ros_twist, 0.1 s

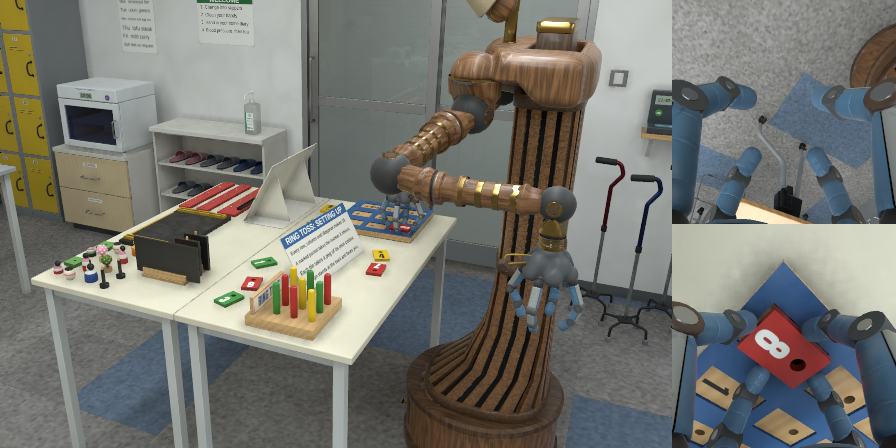R 410 -149 806, 0 0 -100, 100 -1 0, 81, tips 0 -49 179, 37 0 179, 0 51 179, -36 0 179. L -225 738 995, 0 0 -100, 97 -23 0, 80, tips 0 49 179, 49 0 179, 0 -50 179, -50 0 179. Base. Camera -314 2165 1755, 37 -85 -37, -92 -40 1

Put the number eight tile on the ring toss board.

right_twist: {linear: {x: 0.001, y: 0.001, z: 0.071}, angular: {x: 0.00, y: 0.00, z: 0.00}}
right_gripper: {position: 0.088}
right_thumb: {thumb_x: 0.000, thumb_y: -0.041, thumb_z: 0.001}
right_index: {index_x: 0.035, index_y: 0.000, index_z: 0.000}
right_middle: {middle_x: 0.000, middle_y: 0.023, middle_z: 0.000}
right_ring: {ring_x: -0.034, ring_y: 0.000, ring_z: 0.001}
left_twist: {linear: {x: 0.000, y: 0.000, z: 0.000}, angular: {x: 0.00, y: 0.00, z: 0.00}}
left_gripper: {position: 0.080}
left_thumb: {thumb_x: 0.000, thumb_y: 0.000, thumb_z: 0.000}
left_index: {index_x: 0.000, index_y: 0.000, index_z: 0.000}
left_middle: {middle_x: 0.000, middle_y: 0.000, middle_z: 0.000}
left_ring: {ring_x: 0.000, ring_y: 0.000, ring_z: 0.000}
cmd_vel: {linear: {x: 0.000, y: 0.000}, angular: {z: 0.00}}
